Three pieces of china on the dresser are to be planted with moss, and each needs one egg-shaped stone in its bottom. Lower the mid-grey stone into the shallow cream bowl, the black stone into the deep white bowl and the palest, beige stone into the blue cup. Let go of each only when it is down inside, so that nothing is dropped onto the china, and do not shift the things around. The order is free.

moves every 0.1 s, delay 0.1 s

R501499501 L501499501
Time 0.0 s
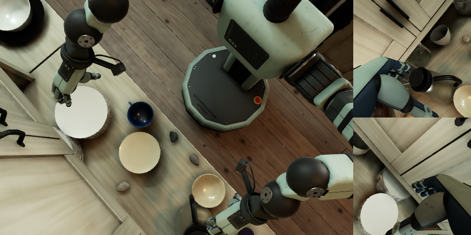C583 R440663288501600500426501433081t513490603i518589604m503590605r489590602e477621369 L525675214500600499574500568081t513510603i518411604m503411605r489410602e609633240

Lm500501500
Li498500500m500516499r500509501
R500500502 Li496500500m500537488r500536496
Li496500500m501546468r502553473
Lm502534464r502542457
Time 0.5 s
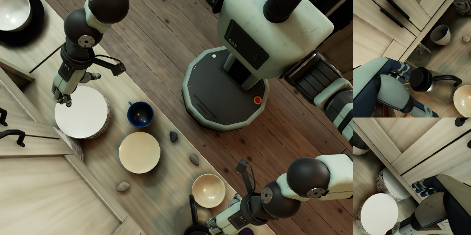C583 R440663288501600501426501433081t513490603i518589604m503590605r489590602e477621369 L526675214500600499574500568078t513510603i516411604m503430603r489425603e609633240

Lm501514474r502519463
hold
Lm500501494
Li499501500r500499496
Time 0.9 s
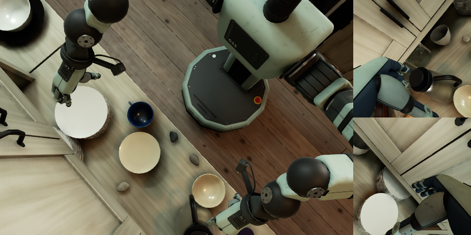C583 R440663289501600501426501433081t513490603i518589604m503590605r489590602e477621369 L525675214500600499574500568061t513511603i513412604m505463566r491467560e609633240

L499508505499501500500t500497501i499504501
L497520511498502499500t500493501i500507499
L496529515498502498500t500491499i500507494
L495533516498502498500t500490494i500509490
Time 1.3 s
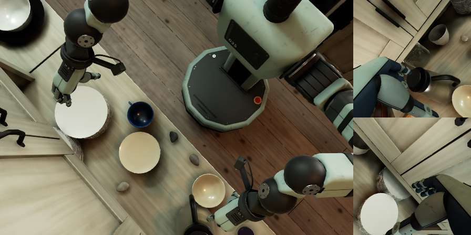C583 R440663289501600501426501433081t513490603i518589604m503590605r489590602e477621369 L525679216501600498575501567054t513507604i513418606m505464563r491466556e609634239

L495534516497503498500t500490489i500508488
L495534516497503498500t500490488i500503494
L495534516497503498500t500496494i500503496
L495534516497503498500t500498498i500500499
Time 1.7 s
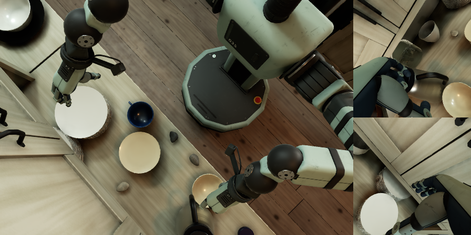C583 R440663289501600501426501433081t513490603i518589604m503590605r489590602e477621369 L522696222504600493577501563033t513492593i513429594m505464563r491466556e604637237

L495534516498502498500t500495500i501506498m500500498r500500499
L495534516498502498500t500500499i500501499m500500499r501500500e479507493
L496534515497503498500t500498499i500502499
L495534514497503498500t499501499i499498500m500500501
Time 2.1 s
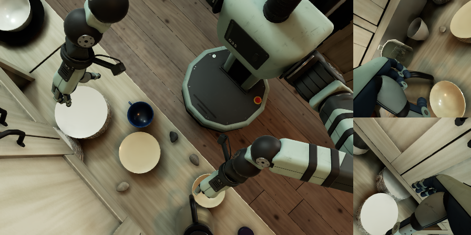C583 R440663289501600501426501433081t513490603i518589604m503590605r489590602e477621369 L520710228507599490580501561029t513489592i513433592m505464562r492466555e598638235

R501499501 L495534513497502498500
L496534512497502498500t500501499r499500500
L495535512497502498500
L495536511497502498500
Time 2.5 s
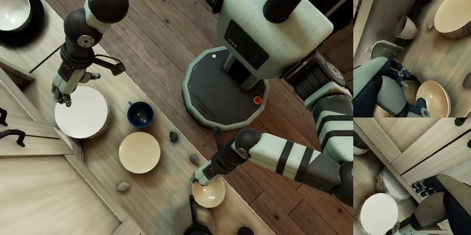C583 R440663289501600501426501433081t513490603i518589604m503590605r489590602e477621369 L518727234510598484582501557031t513490591i513431592m505464563r492466556e582642233

L495535511497502498500e466519497
L496535511497501498500
L496535511497501498500
L496534510497502498500
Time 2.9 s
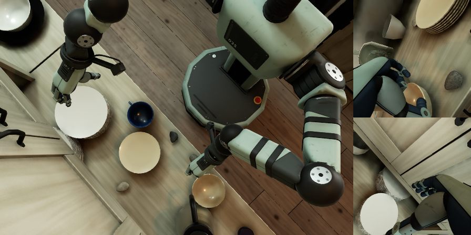C583 R440663289501600501426501433081t513490603i518589604m503590605r489590602e477621369 L516740238513597481583500555031t513490591i513431592m505464563r491466556e570648233

L496531509498502499500
L497525508498501499500
L499515505
hold
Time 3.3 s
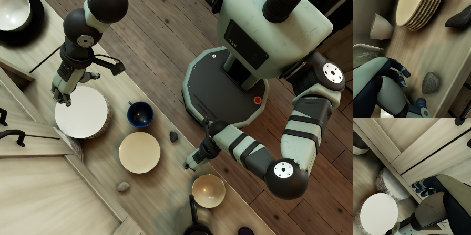C583 R440663289501600501426501433081t513490603i518589604m503590605r489590602e477621369 L513755242515596477585500553031t513490591i513431592m505464563r491466556e556657236

L501500501500501500500
hold
hold
hold
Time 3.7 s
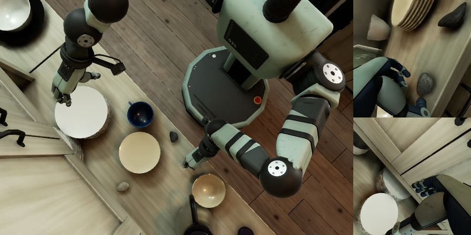C583 R440663289501600501426501433081t513490603i518589604m503590605r489590602e477621369 L513755242514596477585500552031t513490591i513431592m505464563r491466556e556657235

hold
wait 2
L501498501
hold
L501499501
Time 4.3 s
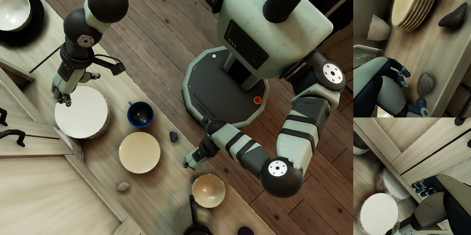C583 R440663289501600501426501433081t513490603i518589604m503590605r489590602e477621369 L513755242514596477585500552031t513490591i513431592m505464563r491466556e557657236

hold
L501500500
L500502500
L499504499500499500500
L499505499
L500505499
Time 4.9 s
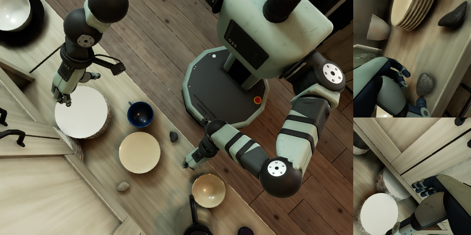C583 R440663289501600501426501433081t513490603i518589604m503590605r489590602e477621369 L513756241515596477585500553031t513490591i513431592m505464563r491466556e556658235

L500505500
L500505500
L500505501
L501505501
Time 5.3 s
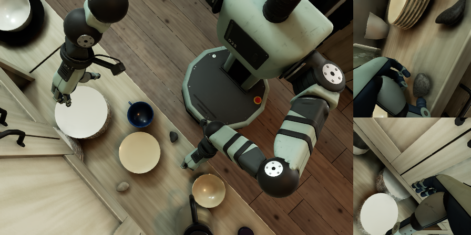C583 R440663289501600501426501433081t513490603i518589604m503590605r489590602e477621369 L513758241515596477585500553031t513490591i513431592m505464563r491466556e555660235

L501505501
L501505500
L501505500
L501505501
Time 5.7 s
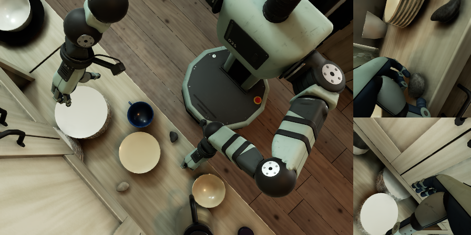C583 R440663289501600501426501433081t513490603i518589604m503590605r489590602e477621369 L513761241515596477585500553031t513490591i513431592m505464563r491466556e555662235

L501499501
hold
hold
hold
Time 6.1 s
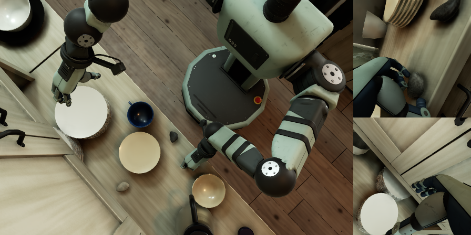C583 R440663289501600500426501433081t513490603i518589604m503590605r489590602e477621369 L513761241515596477585500553031t513490591i513431592m505464563r491466556e555662235

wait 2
Lt500499500i500501500
Lt501495500i501505500
hold
Lt501495500i501505500
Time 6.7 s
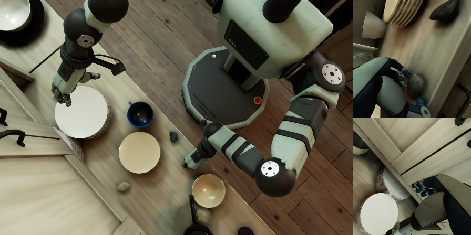C583 R440663289501600501426501433081t513490603i518589604m503590605r489590602e477621369 L513761241515596477585500553025t514487591i513435592m505464563r491466556e555662235

Li500505500
Lt500498500i500505500
Lt500498500i501505500
Li501505500
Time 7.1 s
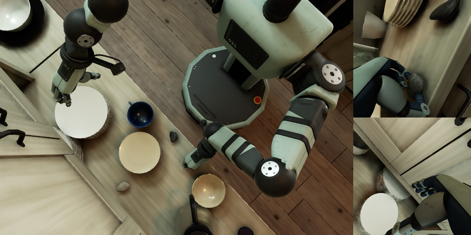C583 R440663289501600501426501433081t513490603i518589604m503590605r489590602e477621369 L513761241515596477585500553019t514483591i514441592m505464563r491466556e555662235

Lt500497500i501505500
Lt500500499i500501499
L501501501t500497499i500503499m500500498r500500498
Lm500500497
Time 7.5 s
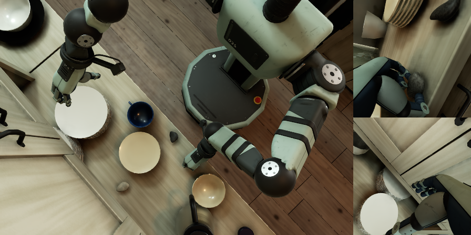C583 R440663289501600501426501433081t513490603i518589604m503590605r489590602e477621369 L513761241515596477585500553018t514483591i514443592m505464562r491466556e555662235

L501501501t500496499i500504499r500500497
Lm501500497
Lr500500498
Lm500500497r500500498
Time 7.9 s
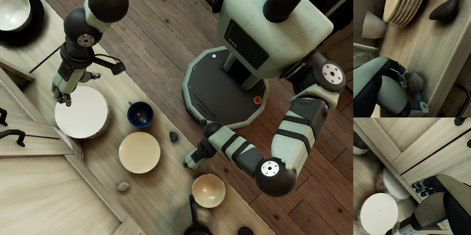C583 R440663289501600500426501433081t513490603i518589604m503590605r489590602e477621369 L513761241515596477585500553016t513482591i514443591m505464559r491466552e555662235

Lt501496499i501505499r500500498
L501501501i501504500m500500497r500500498
Lt500497500r500499498
Lt500497500i500503500m500499498
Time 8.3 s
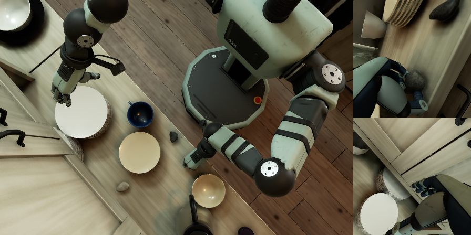C583 R440663289501600501426501433081t513490603i518589604m503590605r489590602e477621369 L512762241514596477585500553011t514479590i515447590m505463555r491466550e554662235

Lt500496499i500503499r500499499
Li500503499r500499499
Lt500501500i500499500m500500502r500500501
Lt499508501i499490501m500501504r500501504
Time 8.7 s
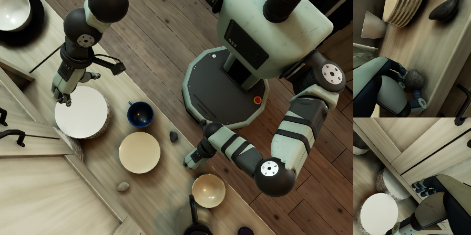C583 R440663289501600500426501433081t513490603i518589604m503590605r489590602e477621369 L513762241515596477585500553009t514476590i515448590m505462554r491465548e554662235

Lt498511502i498484501m500501507r500502506
Lt499512501i498484501m500500503r500501505
Lt499510500i498487501m500500505
Lt500508499i499491500m500500503
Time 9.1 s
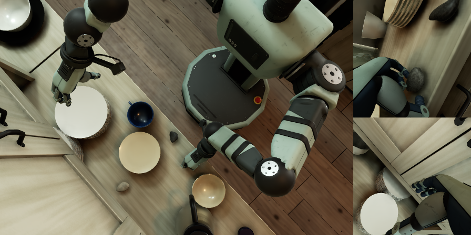C583 R440663289501600500426501433081t513490603i518589604m503590605r489590602e477621369 L512762241514596477585500553029t512489591i513433591m505463560r491466555e554662235

Lt500506499i499493500
hold
Li500498501
Lt502501499i500500501
Li500501501
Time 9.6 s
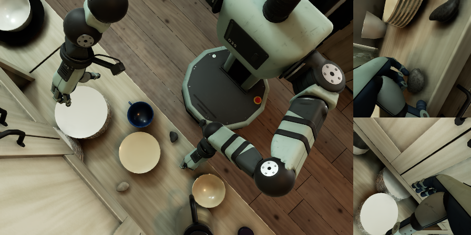C583 R440663289501600501426501433081t513490603i518589604m503590605r489590602e477621369 L512761241514596477585500553036t512493591i512426591m505463562r491466555e554662235

Lt502500499i500502501
Li500503501
L500501503t501500499i500504501
L499501505t501499499i500504501
L498501507i501504500
L498501508t500499500
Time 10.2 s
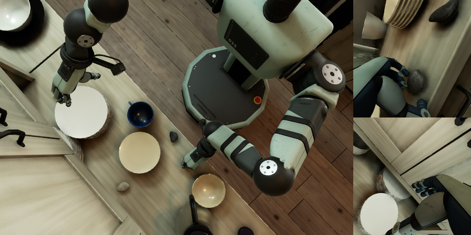C583 R440663289501600501426501433081t513490603i518589604m503590605r489590602e477621369 L512761242514596476585500553033t513491591i512429592m505463562r491466555e553662236

L499501506i500503500
hold
hold
Li500501501
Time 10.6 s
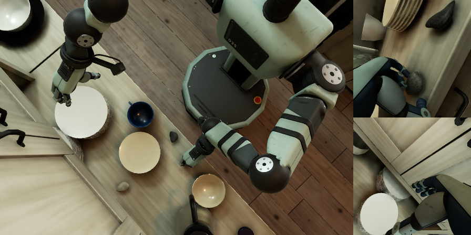C583 R440663289501600501426501433081t513490603i518589604m503590605r489590602e477621369 L511761243514596476585500553031t513491591i513432591m505463562r491466555e551662237

Lt500499500i500502501
Lt500496499i500505500
Li501505500
Lt501495500i501505500
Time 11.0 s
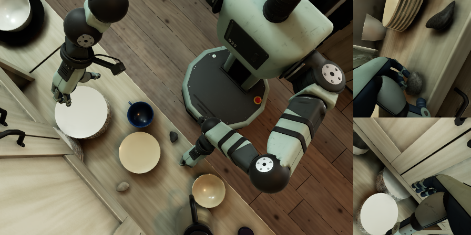C583 R440663289501600501426501433081t513490603i518589604m503590605r489590602e477621369 L511761243514596476585500553027t513488590i513434591m505463562r491466555e551662237

Lt501496500i501505500
Li501505500
Lt500498500i500505500
Lt500498500i500500501
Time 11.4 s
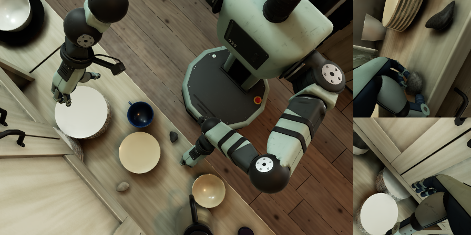C583 R440663289501600501426501433081t513490603i518589604m503590605r489590602e477621369 L511761244514596477585500553020t514484590i514439591m505463562r491466555e551662237

Lt500498500i500499500
Lt501496500
Lt500499500i500503500
Lt500498499i501505499m500500497r500500498
L501501501
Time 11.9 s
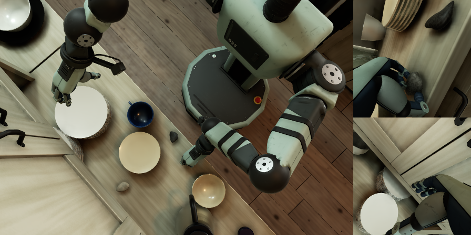C583 R440663289501600500426501433081t513490603i518589604m503590605r489590602e477621369 L511762244515596477585500553018t514482591i514440591m505463562r491466555e551662237

Lt500497499i501505499r500500498
Lm500500497r500500498
Lr500500498
Lm500500497r500500498
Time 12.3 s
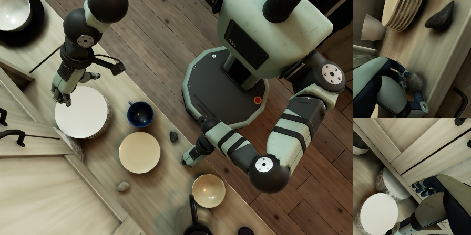C583 R440663289501600501426501433081t513490603i518589604m503590605r489590602e477621369 L511762244515596477585500553017t514481590i514442591m505463559r491466552e551662237

L501501501m500500497r500500498
hold
Lm500499498r500499498
hold
L501499501
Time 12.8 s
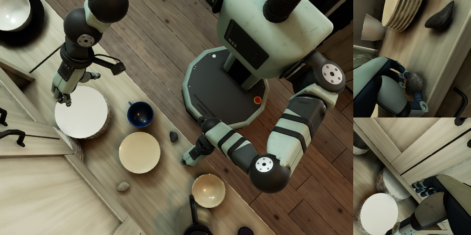C583 R440663289501600501426501433081t513490603i518589604m503590605r489590602e477621369 L511762244515596477585500553016t514481590i514441591m505463554r491466549e551662237

L501493501
L501487501
L502484500499497501500
L503484499499493501500
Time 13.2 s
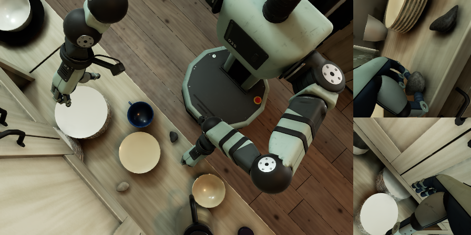C583 R440663289501600501426501433081t513490603i518589604m503590605r489590602e477621369 L511757244515596477584500554017t514481591i514442591m505462554r491465549e552659238

L505484497500488501500
L506484496500484502500e492486512
L507484495499482502500e487481520
L508484494499481502500e486477525
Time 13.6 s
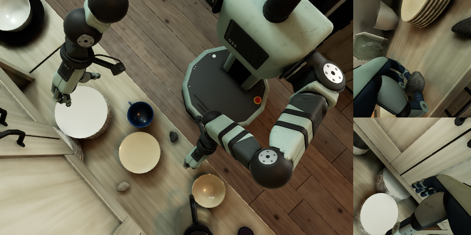C583 R440663288501600501426501433081t513490603i518589604m503590605r489590602e477621369 L514751242517596480570503571017t514481591i514442591m505462554r491465549e549652243

L508485494499481503500e489477525
L508485493498481503500e493482519
L509487490498482503500e497488513
L509488487499482503500e498487513
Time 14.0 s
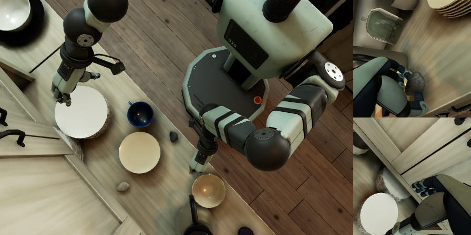C583 R439663289501600500426501433081t513490603i518589604m503590605r489590602e477621369 L517745239518597482550507586017t514481591i514442591m505462554r491465549e546645251

L509491486499482503500e499491509
L509492484498481504500
L509494483498482504500
L509496482498482505500e499497503
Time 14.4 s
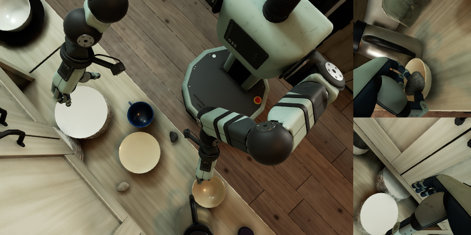C583 R439663289501600500426501433081t513490603i518589604m503590605r489590602e477621369 L520742232517597485524511596017t514481591i514442591m505462554r491465549e546641254

L510498482498482505500e499498503
L509498482498482506500e501502497
L509500481498483506500
L509502480498483506500
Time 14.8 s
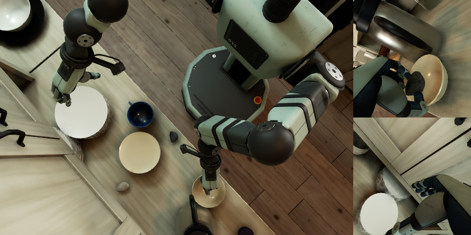C583 R439663289501600500426501433081t513490603i518589604m503590605r489590602e477621369 L523741224512598487497514599017t514481591i514442591m505462554r491465549e546641254

L509504481499483506500
L508505482499484506500
L506506487499488505500
L505505491499492503500
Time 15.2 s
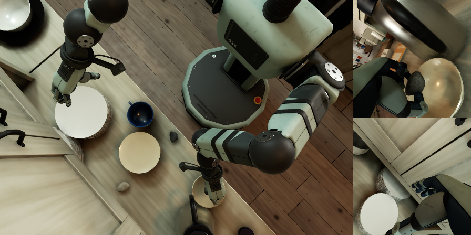C583 R440663289501600501426501433081t513490603i518589604m503590605r489590602e477621369 L526743216507599487472514595017t514481591i514442591m505462554r491465549e548644250

L503502495499496502500
hold
hold
L500499501500500500500
hold
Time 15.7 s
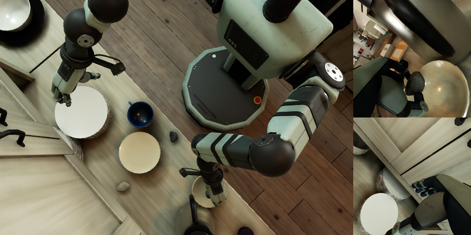C583 R440663289501600501426501433081t513490603i518589604m503590605r489590602e477621369 L527744214505599487467514593017t514481591i514442591m505462554r491465549e548646248

L501501501
L501511501
L501521500
L501524500
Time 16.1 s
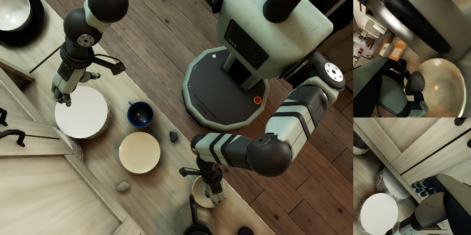C583 R440663289501600500426501433081t513490603i518589604m503590605r489590602e477621369 L527748214505599487467514593017t514481591i514442591m505462554r491465549e547647248

L501521500
L501512501
L501503501
hold
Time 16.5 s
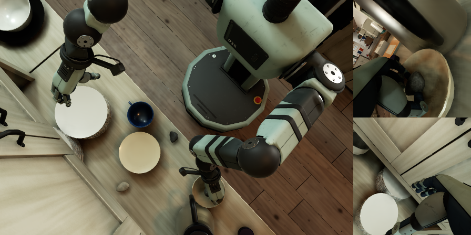C583 R439663288501600501426501433081t513490603i518589604m503590605r489590602e477621369 L527755214505599487467514593017t514481591i514442591m505462554r491465549e544654247

Lt501497499i500504500r500499499
hold
L500501500
L501503500
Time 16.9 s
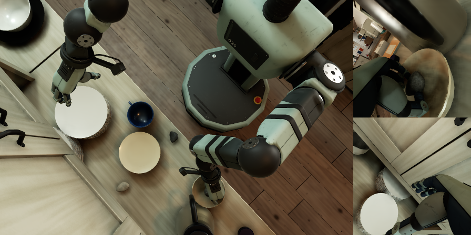C583 R440663289501600501426501433081t513490603i518589604m503590605r489590602e477621369 L527755214505599487467514593017t515481591i514442592m505462554r491464548e544654247

L501505501
L501504501
L501504500
L501504500
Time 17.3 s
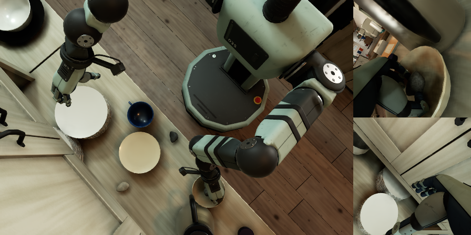C583 R440663289501600501426501433081t513490603i518589604m503590605r489590602e477621369 L527757214505599487467514593017t515481591i514442592m505462554r491464548e543656247

L501504501
L501504501
L501504500
L501498501
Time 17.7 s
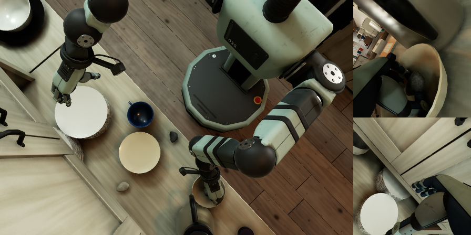C583 R440663289501600501426501433081t513490603i518589604m503590605r489590602e477621369 L527759214505599487467514593017t515481591i514442592m505462554r491464548e542658247

hold
hold
hold
hold
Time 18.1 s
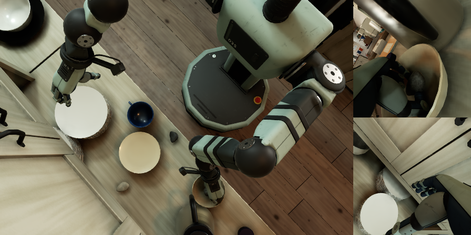C583 R440663289501600501426501433081t513490603i518589604m503590605r489590602e477621369 L527759214505599487467514593017t515481591i514442592m505462554r491464548e542657247

hold
Lt499499499i500502499
Lt500499500i500501500
Lt500501500i500499500
hold
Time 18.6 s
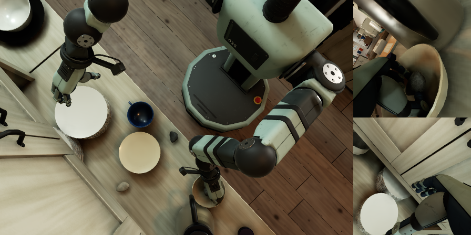C583 R440663289501600501426501433081t513490603i518589604m503590605r489590602e477621369 L527759214505599487467514593017t515481591i514441592m505462554r491464548e542657247

Lt500502500i500498500
Lt499504500i499496500m500501503r500501503
Lt499504500i499496499m500501504r500501504
Lt499504500i500496500
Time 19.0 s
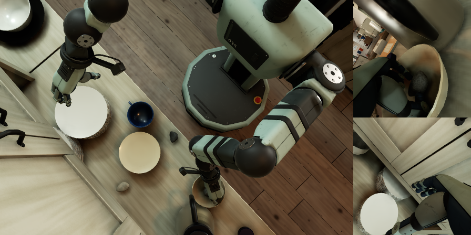C583 R440663289501600501426501433081t513490603i518589604m503590605r489590602e477621369 L527759214505599487467514593020t515483591i514439592m505463556r491465549e543657247

Lt499505500i500496500
hold
L501494500t499505500
L501481500t499505500i499496500
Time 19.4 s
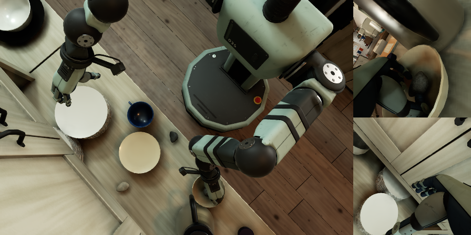C583 R440663289501600501426501433081t513490603i518589604m503590605r489590602e477621369 L527758214505599487467514593024t514486591i514437592m505463558r491465552e543656247

L501471500t499502500i499497500
L501470502t501498500i500500499m500500502r500501501
L500475506500502500500t500503500i500496499m500500503r500501502
L497481513499507500500m500500503r500501503
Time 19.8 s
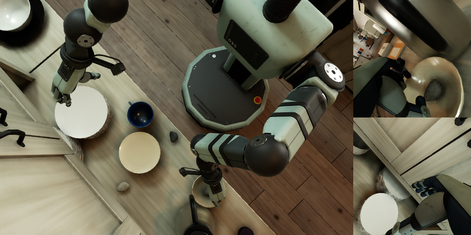C583 R440663289501600501426501433081t513490603i518589604m503590605r489590602e477621369 L527746215505599487468514594027t514488591i513434591m505463560r491466553e547647249

L495484520498512499500t499503500m500500502
L493483525498516499500
L491481526498518499500i500500501m500500501r500500501
L490480526498519498500
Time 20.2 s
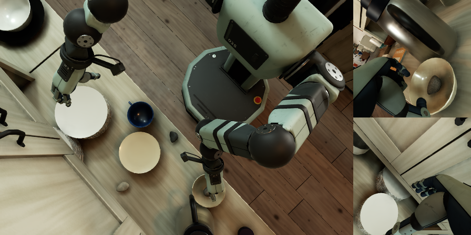C583 R439663289501600501426501433081t513490603i518589604m503590605r489590602e477621369 L523739224503599483489517598031t513490591i513430591m505463562r491467555e547639255

L489480524499519498500
L488481521499518498500
L486481517499518497500e509487507
L483481512500518496500e512488502
